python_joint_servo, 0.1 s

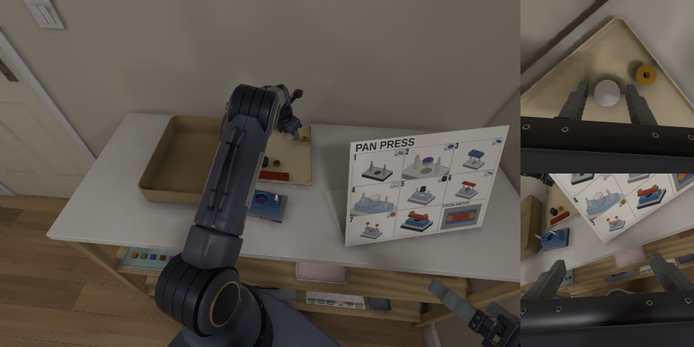R joints 7 -29 2 140 33 43 131, 307 -149 255, 52 56 -64, 42 -82 -38, 110. L joints 10 59 -27 54 26 43 129, 687 409 23, 41 -8 -91, -21 -98 -1, 49. Torso joints 497. Base. Head 38 51. Camera 33 48 686, 50 39 -78, 62 -79 0
right.servo_j([0.129, -0.503, 0.029, 2.437, 0.584, 0.744, 2.291])
right.gripper.move(0.110)
left.servo_j([0.178, 1.027, -0.468, 0.944, 0.459, 0.757, 2.256])
left.gripper.move(0.049)
torso.move(0.497)
base.move(0.000, 0.000, 0.000)
head.move(0.665, 0.887)

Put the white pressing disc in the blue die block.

left.servo_j([0.181, 1.036, -0.467, 0.935, 0.460, 0.757, 2.258])
left.gripper.move(0.031)
head.move(0.662, 0.887)
